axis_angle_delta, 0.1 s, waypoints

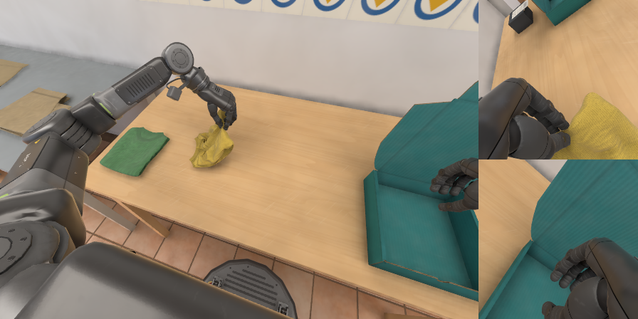R 377 -316 203, 0 0 -100, 100 0 0, 26, tips 15 26 124, 21 68 125, 4 67 126, -13 67 122, -28 70 109. L 494 219 146, 0 0 -100, -19 98 0, 0, tips 14 -39 125, 20 -53 126, 4 -52 126, -13 -47 122, -28 -49 109. Base. Head 18 51. Camera 86 24 565, 56 20 -80, 32 -95 -2

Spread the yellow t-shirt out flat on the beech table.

right position: 0.0 0.0 0.0; rotation: 0.24 -0.44 0.86 0.4; gripper: 2.7; thumb: 0.0 -0.1 0.0; index: 0.0 0.0 0.0; middle: 0.0 0.1 0.0; ring: 0.0 0.0 0.0; little: 0.0 -0.1 0.0
left position: -0.2 1.1 2.1; rotation: 0.97 0.25 0.06 4.8; thumb: 0.4 -3.4 -1.7; index: -0.1 2.0 -0.9; middle: 0.1 1.0 -0.6; ring: 0.0 0.0 0.0; little: 0.0 0.0 0.0
base: 0.0 0.0 0.0
